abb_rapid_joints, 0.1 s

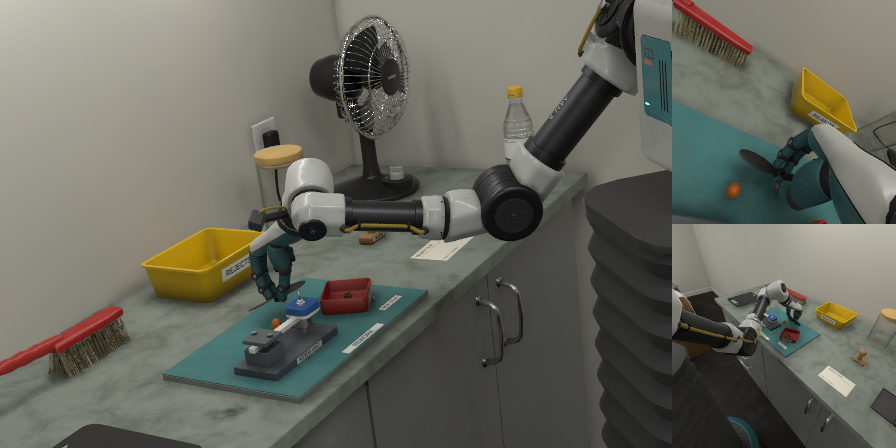R joints 33 12 68 -19 -78 51, 576 -410 55, 0 0 -100, 57 -82 0, 9, tips 15 36 124, 24 58 125, 6 60 125, -10 41 59, -21 39 53. Torso joints 456. Base. Camera 709 1344 742, -13 -94 -31, -97 18 -14
MoveAbsJ [32.8,11.7,68.3,-18.6,-77.6,51.2], vmax, fine, tool0;
g_MoveTo 8.6;
Set_thumb [15.3,35.5,123.8];
Set_index [23.7,58.5,124.9];
Set_middle [6.0,59.8,125.4];
Set_ring [-9.7,40.6,58.5];
Set_little [-21.1,39.4,53.3];
Set_torso [455.8];
Set_base [0.0,0.0,0.0];

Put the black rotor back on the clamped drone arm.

MoveAbsJ [31.3,13.3,74.8,-12.3,-78.7,42.3], vmax, fine, tool0;
g_MoveTo 0.0;
Set_thumb [16.0,42.7,121.8];
Set_index [22.6,56.1,124.2];
Set_middle [5.8,54.4,123.3];
Set_ring [-9.9,41.0,58.0];
Set_little [-21.0,40.4,51.9];
Set_base [-0.1,0.0,0.0];
